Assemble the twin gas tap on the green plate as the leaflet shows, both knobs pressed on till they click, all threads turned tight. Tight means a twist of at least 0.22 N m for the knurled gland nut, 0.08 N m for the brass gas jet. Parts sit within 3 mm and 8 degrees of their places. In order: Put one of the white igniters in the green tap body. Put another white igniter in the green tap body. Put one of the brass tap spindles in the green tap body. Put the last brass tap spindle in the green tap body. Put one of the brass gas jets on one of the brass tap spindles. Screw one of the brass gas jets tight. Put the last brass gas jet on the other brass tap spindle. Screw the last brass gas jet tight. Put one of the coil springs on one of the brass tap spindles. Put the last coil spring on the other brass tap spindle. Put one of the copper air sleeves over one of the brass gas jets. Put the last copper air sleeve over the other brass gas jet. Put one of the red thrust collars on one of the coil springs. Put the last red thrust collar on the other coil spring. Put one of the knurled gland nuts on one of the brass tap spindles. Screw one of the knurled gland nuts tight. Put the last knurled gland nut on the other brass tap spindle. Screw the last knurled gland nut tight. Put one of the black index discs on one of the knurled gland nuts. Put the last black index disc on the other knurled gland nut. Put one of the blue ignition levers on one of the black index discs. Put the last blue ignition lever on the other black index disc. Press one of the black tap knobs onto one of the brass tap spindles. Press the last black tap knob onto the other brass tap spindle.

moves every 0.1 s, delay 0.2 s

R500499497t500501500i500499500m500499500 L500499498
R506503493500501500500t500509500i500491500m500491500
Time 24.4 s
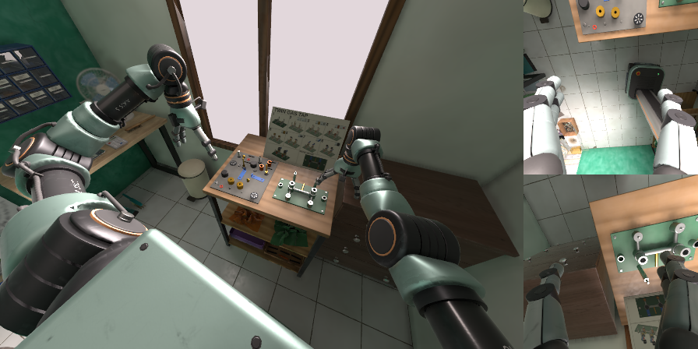C547 R578635357500600500415500552126t500425646i512574647m488574647e566574278 L450588359500600500585500448127t500575645i512426647m488426647e393562314 E531547

R517511487500503500500t500512500i500488500m500488500
R517512487t500511500i500489500m500489500
R509505492t500508499i500490499m500490499 L500499497
Rt500507500i500489500m500489500
Rt500506500i500489500m500489500
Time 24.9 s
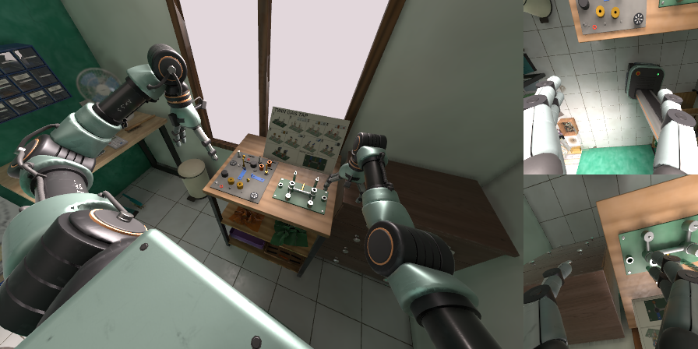C547 R583639353500600499416500554107t500437646i512561647m488561647e567581275 L450587359500600500586500448127t500575645i512426647m488426647e394563314 E531547

Rt500506500i500488500m500488500
Rt500507500i500489500m500489500
Rt500508500i500489500m500489500
R501498496t500508500i500488500m500488500
Rt500508500i500488500m500488500
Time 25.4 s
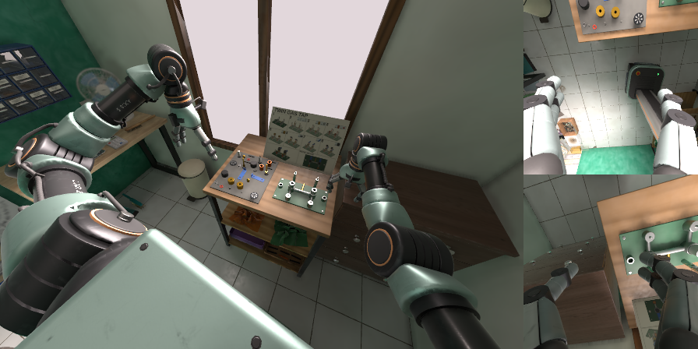C547 R583639353500600499416500554078t500448646i512543647m488543647e567581275 L450588359500600500586500448127t500575645i512426647m488426647e394562314 E531547

Rt500509500i500488500m500488500
Rt500509500i500488500m500488500
R500498498t500510500i500488500m500488500
Rt500512500i500488500m500488500
Rt500512500i500494500m500494500
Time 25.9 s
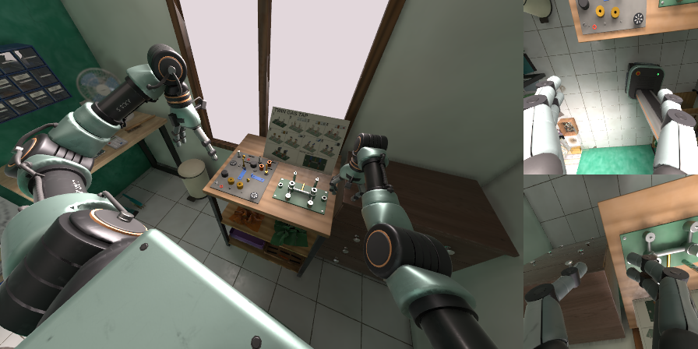C547 R584639353500600499416500554051t500460646i512528647m488528647e567582275 L450588359500600500585500448127t500575645i512426647m488426647e394562314 E531547

Rt500512500i500495500m500495500
Rt500513500
R500500498t500507498i500493498m500493498 L499497497e501497500
Rt500503500i500499500m500499500e501493500 L499492497e499494499
Rt500502500e502488500 L500488498e501490500
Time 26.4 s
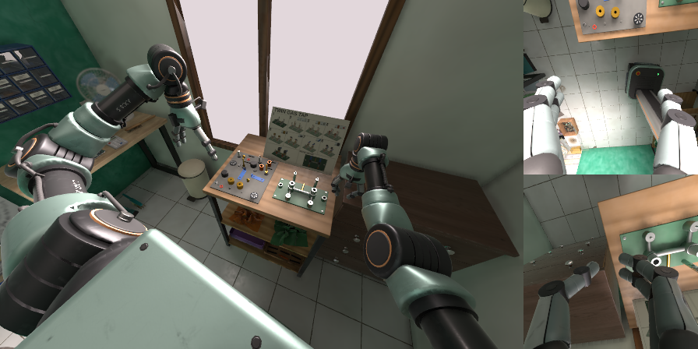C547 R584639353500600499416500554024t500477646i512518647m488518647e567582275 L450588359500600500585500448127t500575645i512426647m488426647e394562314 E531547

Re502483500 L500484498e501488501
Rt500502500e502484500 Le502492502
Ri500501500m500501500e502484500 Le504496502
Re502483500 Le504497503
Re502484500 Le504497502
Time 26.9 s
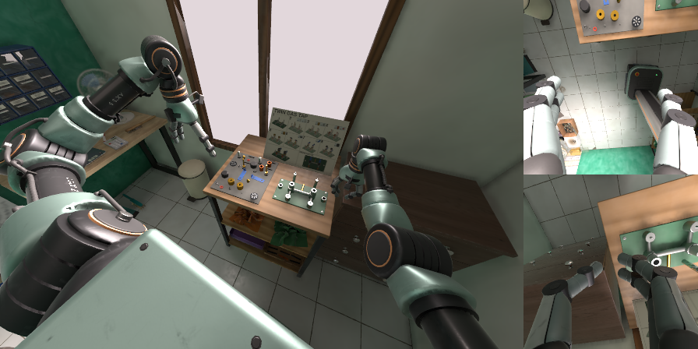C547 R584640353500600499416500554020t500480646i512517647m488517647e567582275 L450584359501600501586499448127t500575645i512426647m488426647e393559313 E531547

Re502484500 Le504497502
Re502484500 Le504497502
Re502484500 Le504497502
Re502484500 Le504497502
Re502483500 Le504497502
Re502483500 Le504497502
Re502483500 Le504497502
Re502483500 Le504497502
Re502483500 Le504497502
Re502483500 Le504497502
Re502483500 Le504497502
Re502483500 Le504497502
Re502483500 Le504497502
L500499497500500500500
hold
R500497498 L499498498e500500500
R500491498e501490501 L499492498e500493500
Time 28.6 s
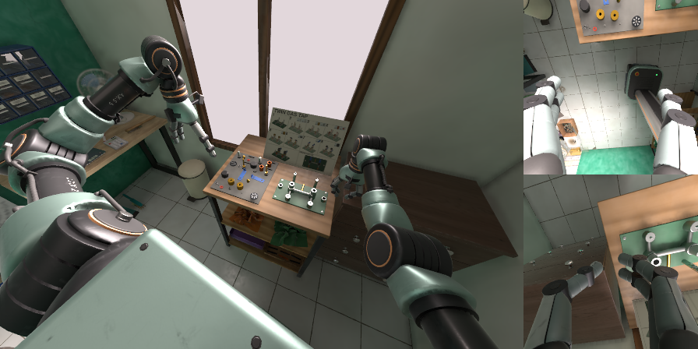C547 R584640353500600499416500554020t500480646i512518647m488518647e567582275 L450584358501600501586499448127t500575645i512426647m488426647e393560314 E531547

R500483497e501482501 L499483497e501487501
R500477497e501477501 L500477497e503487503
R500476497e501476501 L500476497e503485503
R500477497e501476501 L500478498e502482501
R500483497e501477501 L500483498e499479499
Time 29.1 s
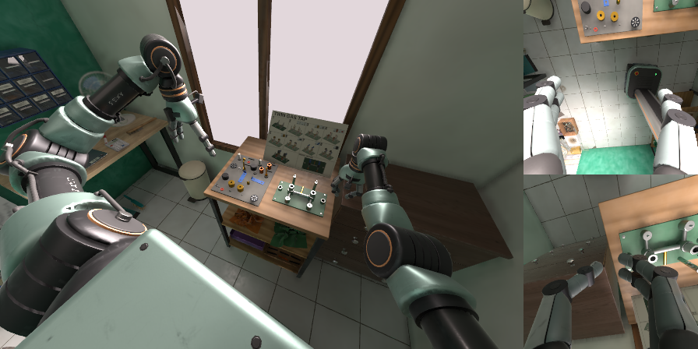C547 R584640353500600499416500554020t500480646i512518647m488518647e567581275 L450583358502600501585499448127t500575645i512426647m488426647e393559314 E531547

R500491498 L500492498
hold
hold
hold
hold
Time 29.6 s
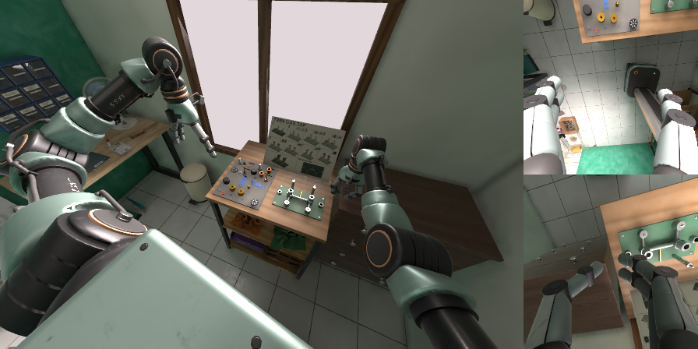C547 R583641353500600499416500554020t500480646i512518647m488518647e567582275 L450584359501600501585499448127t500575645i512426647m488426647e393560314 E531547

hold
R500499497 B502503502
B504509505
B508516509
B511522514
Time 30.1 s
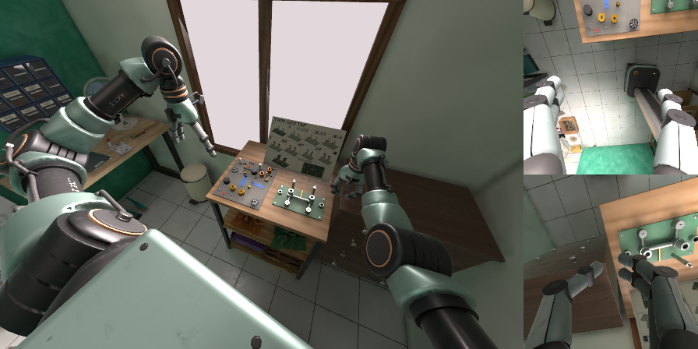C547 R583640353500600500416500554020t500480646i512518647m488518647e566582276 L450583359501600501585500448127t500575645i512426647m488426647e392560315 E531547

B514529518
B517536521
B520541525
B523546528
B524550530
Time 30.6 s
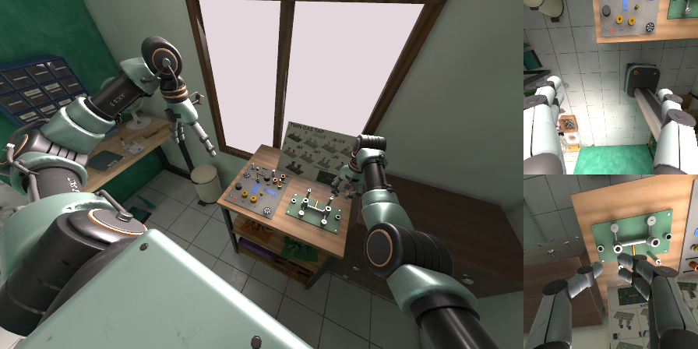C547 R583640353500600500416500554020t500480646i512518647m488518647e568582273 L450584359501600501586499448127t500575645i512426647m488426647e395560313 E531547

B525554532
B527558536
B528559536
B530563538
B530565539
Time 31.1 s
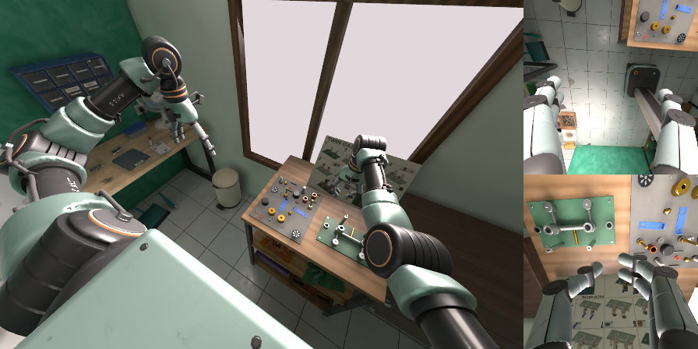C547 R583641353500600499416500554020t500480646i512518647m488518647e569582271 L450584359501600501586499448127t500575645i512426647m488426647e396560312 E531547

B530565540
B529563538
B529562538
B529561537
B528559536
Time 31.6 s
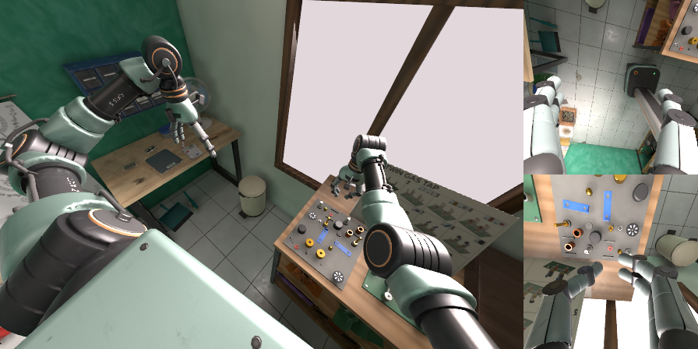C547 R584641352500600499416500554020t500480646i512518647m488518647e567582274 L450584358502600500586499448127t500575645i512426647m488426647e393559312 E531547

B526555533
B524551531
B523547528
B521543526
B517536522
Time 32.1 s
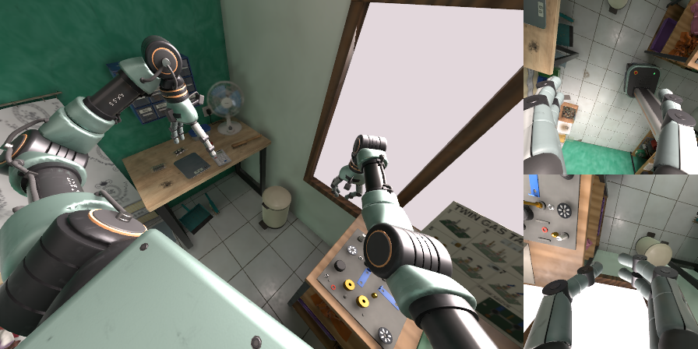C547 R584641352500600499416500554020t500480646i512518647m488518647e569582270 L450584358502600500586499448127t500575645i512426647m488426647e396559311 E531547

B515531520
B512524515
B509518511
B506512507
hold
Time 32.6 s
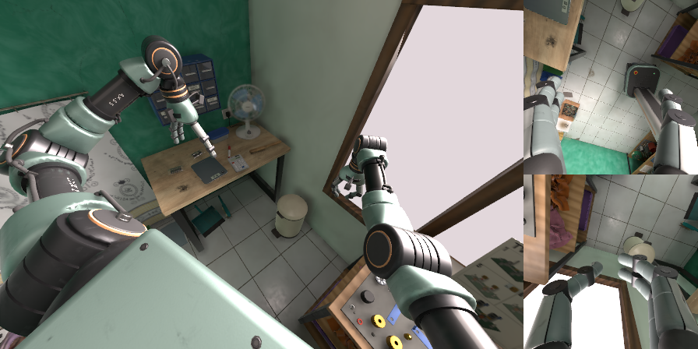C547 R584641352500600499416501554020t500480646i512518647m488518647e567582274 L450584358502600501585499448127t500575645i512426647m488426647e394560313 E531547

hold
hold
hold
hold
hold
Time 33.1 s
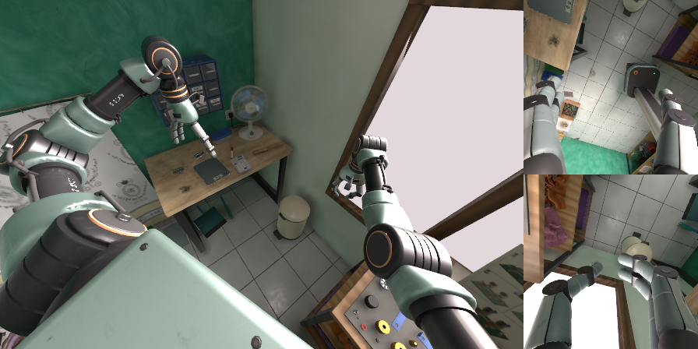C547 R584640353500600500416500554020t500480646i512518647m488518647e566582275 L450584358501600501585499448127t500575645i512426647m488426647e393560314 E531547

hold
hold
hold
hold
E499500
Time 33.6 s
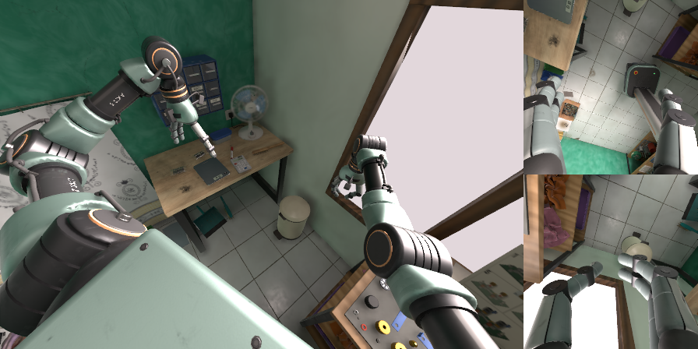C547 R584640353500600499416500554020t500480646i512518647m488518647e567582275 L450584358501600501586499448127t500575645i512426647m488426647e393560313 E531547

E485500
E458499
E424498
E393498
E371498
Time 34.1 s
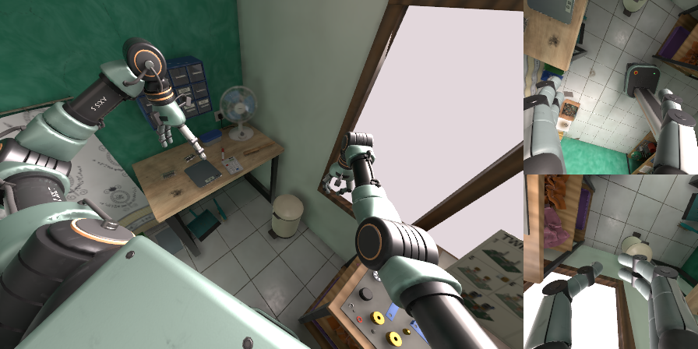C547 R565641363500600499409500541020t500480646i512518647m488518647e559582283 L432584349501600501592499461127t500575645i512426647m488426647e382560296 E523547

E363497
E369497
E389498
E420499
hold
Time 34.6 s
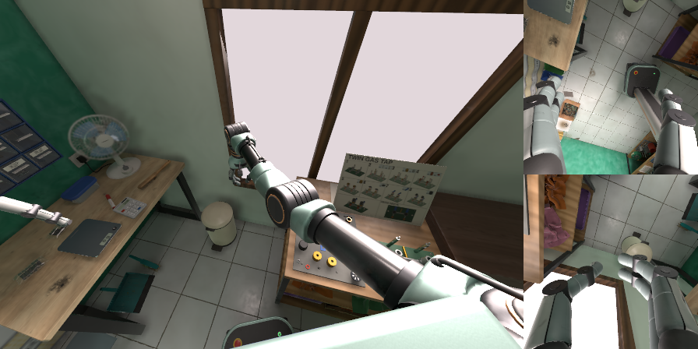C546 R473641373500600500402500479020t500480646i512518647m488518647e516582306 L374584283500600501597499523127t500575645i512426647m488426647e365560211 E487546

hold
hold
hold
hold
hold
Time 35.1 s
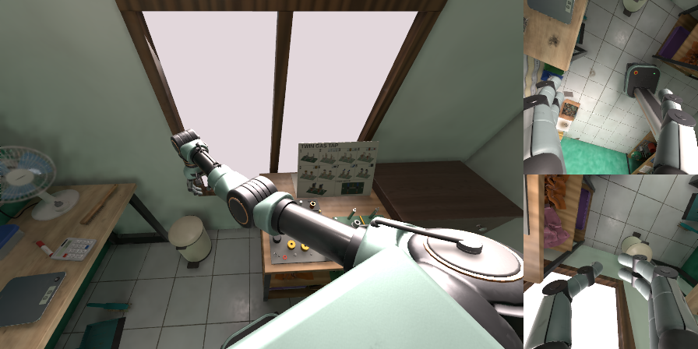C546 R443641364500600500409500459020t500480646i512518647m488518647e499583307 L365584255500600502590499543127t500575645i512426647m488426647e372560182 E474546

hold
R513501501500505501500
R526504503500510501500
R542511505500514501500
R552516508500517501500
R555521508499519501500
R554523508499520501500
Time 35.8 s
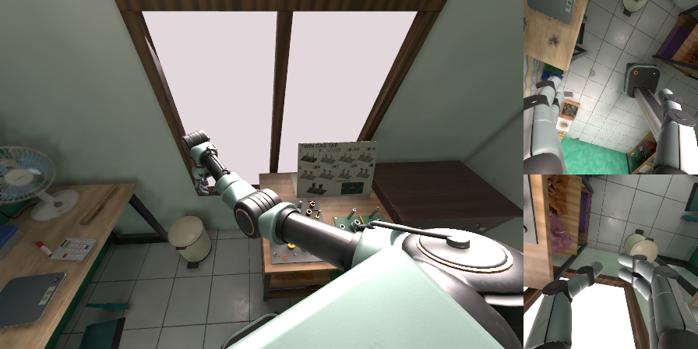C546 R455644366499600500403499475020t500481646i512518647m488518647e507599303 L365584255500600502590499543127t500575645i512426647m488426647e372560182 E474546

R555525508500521501500
R554525508500520501500
R554527508500520501500
R553527508501520501500
R553527508501520501500
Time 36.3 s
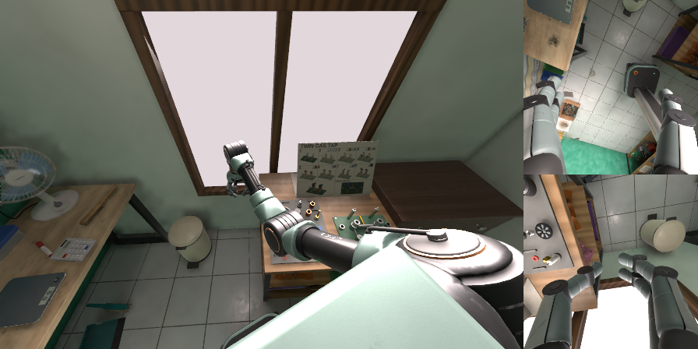C546 R481656370497600500400497508020t500481646i512518647m488518647e522612302 L365584255500600502590499543127t500575645i512426647m488426647e372560182 E474546

R553526508500518501500
R549523508500515501500
R544520507501513501500
R533513505501509501500
R523507503500506500500
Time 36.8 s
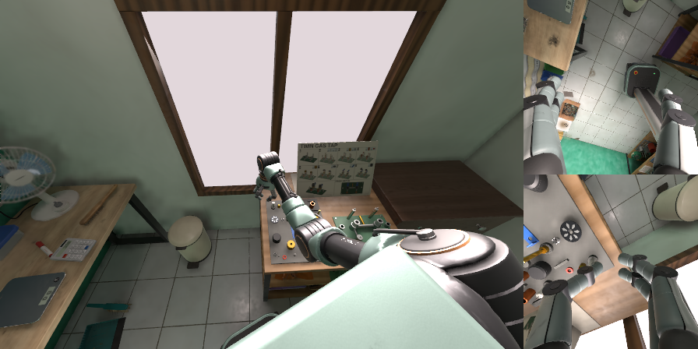C546 R511672375495600502410494544020t500481646i512518647m488518647e547621301 L365584255500600502590499543127t500575645i512426647m488426647e371560182 E474546

R512502501
hold
hold
hold
hold
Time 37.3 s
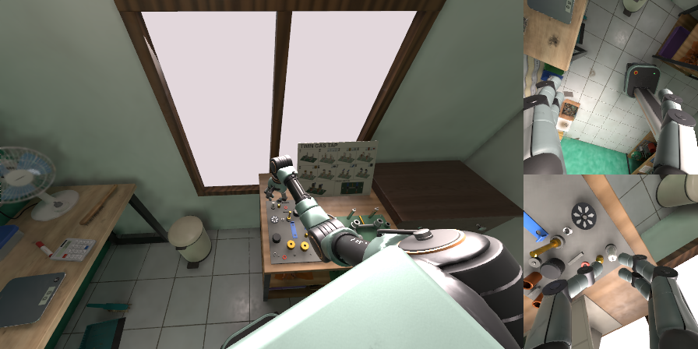C546 R519675377495600503414494551020t500481646i512518647m488518647e552621301 L365584255500600502590499543127t500575645i512426647m488426647e371560182 E474546

hold
R501500499
R500500500
hold
hold
hold
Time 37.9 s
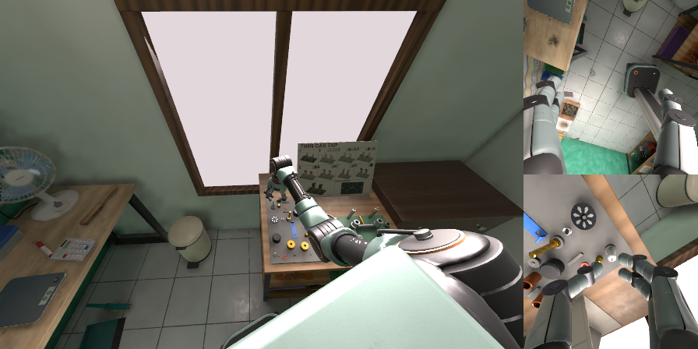C546 R519675377495600503414494551020t500481646i512518647m488518647e551621301 L365584255500600502590499543127t500575645i512426647m488426647e371560182 E474546

R501506498
R501514498
R502519498
R501518499
R501513499
R501507499501500501500
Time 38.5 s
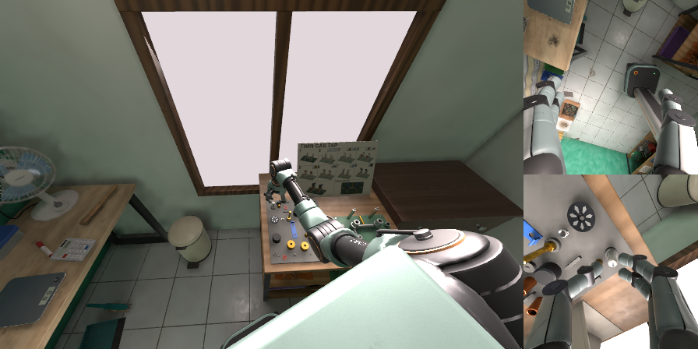C546 R519681376495600503414494551020t500481646i512518647m488518647e551621300 L365584255500600502590499543127t500575645i512426647m488426647e371560182 E474546

R501503499
hold
hold
R501499500t500504500i500495500m500495500
Rt500505500
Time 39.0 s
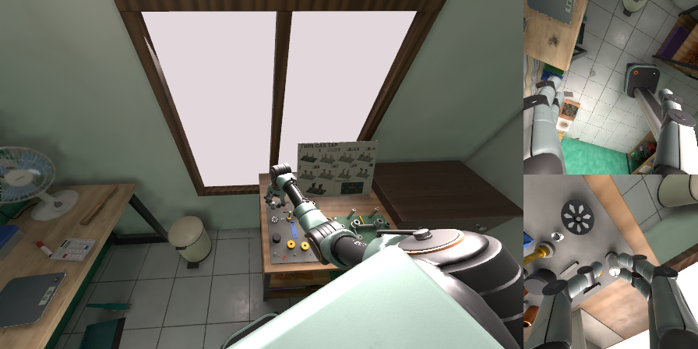C546 R519685376494600503414493551020t500481646i512518647m488518647e551621300 L365584255500600502590499543127t500575645i512426647m488426647e371560182 E474546

Rt500505500i500494500m500494500
Rt500505500i500494500m500494500
Rt500505500i500494500m500494500
Rt500505500i500494500m500494500
Rt500501500i500494500m500499500
Rt500505498i500496498m500496498
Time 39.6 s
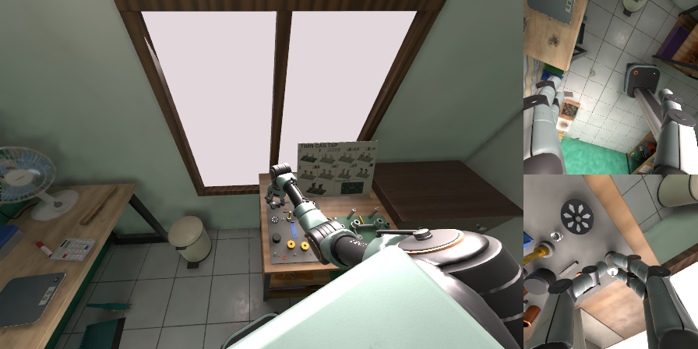C546 R519685376494600504414493551006t500487646i512510647m488510647e551621300 L365584255500600502590499543127t500575645i512426647m488426647e371560182 E474546

Rt500510495i500494496m500492496
Rt500514493i500491495m500489495
hold
R501497499i500491496
R501494499
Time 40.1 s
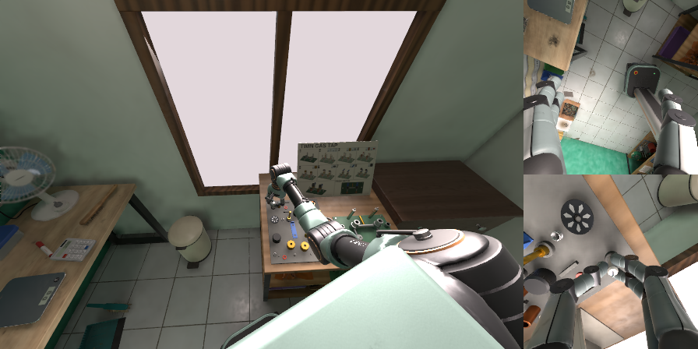C546 R519685376494600503414493551002t500489645i512508646m488509647e551621300 L365584255500600502590499543127t500575645i512426647m488426647e371560182 E474546

R501489499
R501486499
R501484500
R501483500
R501486500
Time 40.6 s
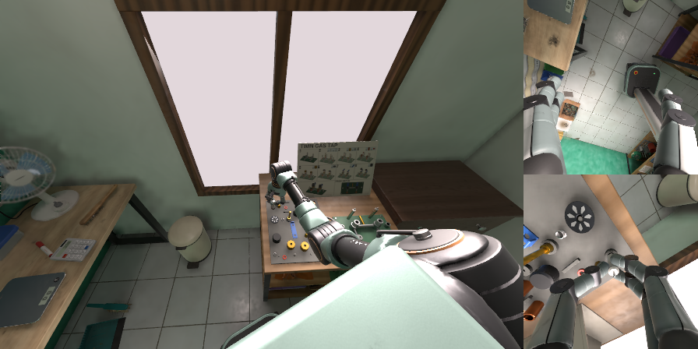C546 R519680376494600504414493551001t500490645i512508646m488509647e552621300 L365584255500600502590499543127t500575645i512426647m488426647e371560182 E474546

R501489499
hold
hold
hold
L501498498e500501501
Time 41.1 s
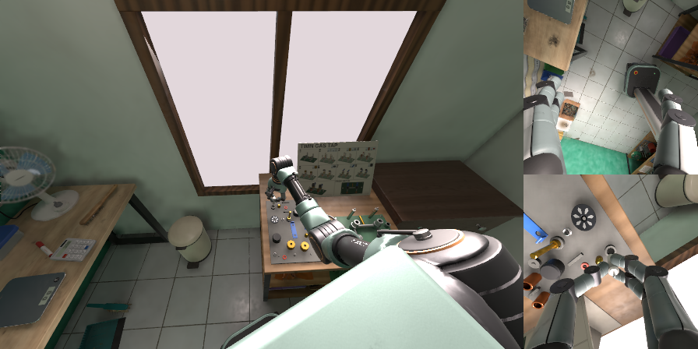C546 R519675376494600504414493551001t500490645i512508646m488509647e552621300 L365584255500600502590499543127t500575645i512426647m488426647e371560182 E474546

Re498494502 L501495498e500497501
R501499500e498490501 L502491498e500494501
Re498490501 L502490498e500493501
L502493498e500496501
Le500500501
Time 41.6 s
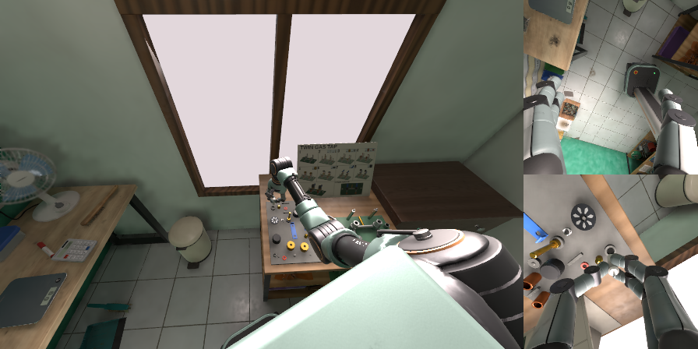C546 R519677376494600503414493551001t500490645i512508646m488509647e552622300 L365584255500600501590499543127t500575645i512426647m488426647e372561182 E474546

hold
hold
hold
R511495506
R523491513
R539487516500501500500
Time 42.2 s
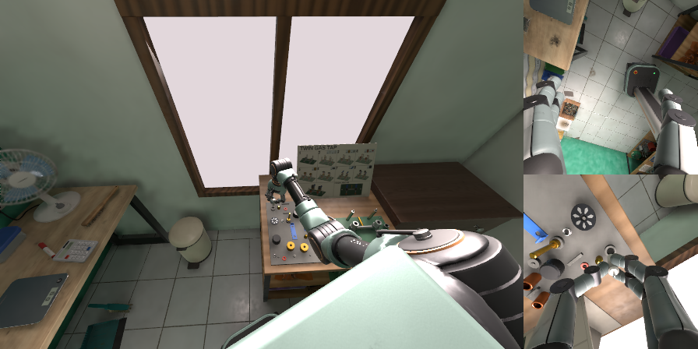C546 R519678376494600503414493551001t500490645i512508646m488509647e552621300 L365584255500600502590499543127t500575645i512426647m488426647e372560182 E474546

R551486513
R558484509500501500500
R560484504500501500500
R562483501500502500500
R560485499
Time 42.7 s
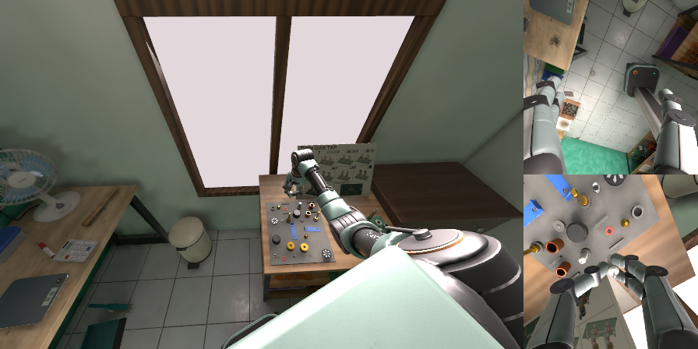C546 R547670384495600504415494552001t500490645i512508646m488508647e573616305 L365584255500600502590499543127t500575645i512426647m488426647e371560182 E474546

R561485497500501500500
R559487495500501500500
R562487493500502500500
R560489491
R560490490500501500500
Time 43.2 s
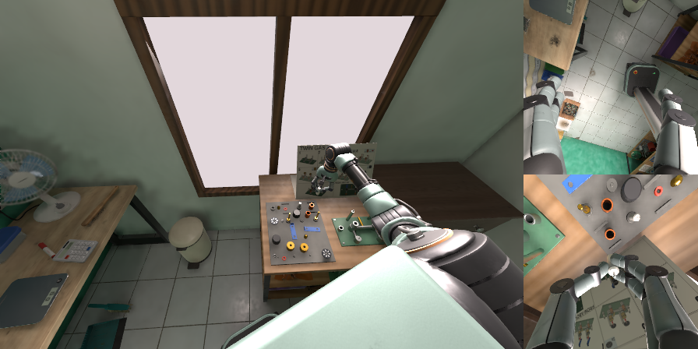C546 R577663382495600504416494554001t500490645i512508646m488508647e594607303 L365584255500600502590499543127t500575645i512426647m488426647e371560182 E474546

R561491488500502500500
R559493486
R560494484500501500500
R559496482500502500500
R559499480
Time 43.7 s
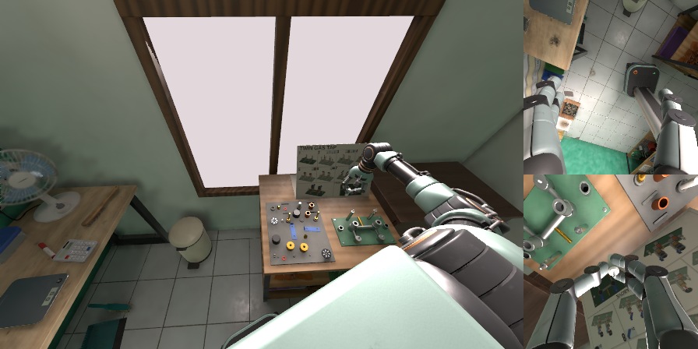C546 R613659376495600504418494557001t500490645i512508646m488508647e618584296 L365584255500600502590499543127t500575645i512426647m488426647e371560182 E474546

R556504478500501500500
R554508475501501500500
R551514471501502500500
R547521469
R533529470500501500500
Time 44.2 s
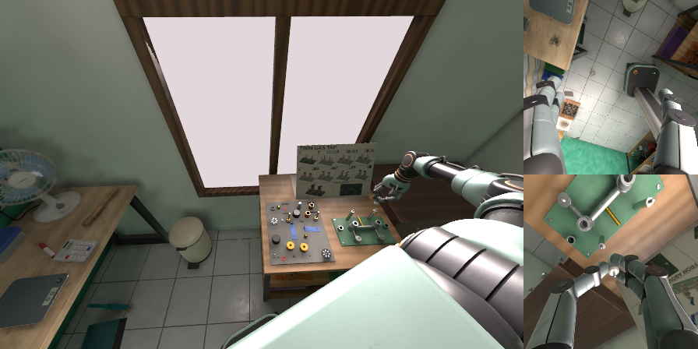C546 R644663363495600505420493559001t500490645i512508646m488508647e625569293 L365584255500600502590499543127t500575645i512426647m488426647e371560183 E474546

R522534472
R511528479
R502520487
R499511492
hold
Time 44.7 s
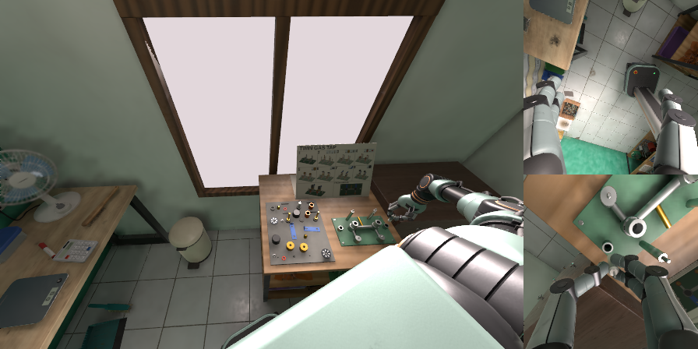C546 R654677352494600505420493560001t500490645i512508646m488508647e624579288 L364584255500600502590499543127t500575645i512426647m488426647e371561183 E474546

R500498499500501500500
hold
R500500499
R500503498
R499505497
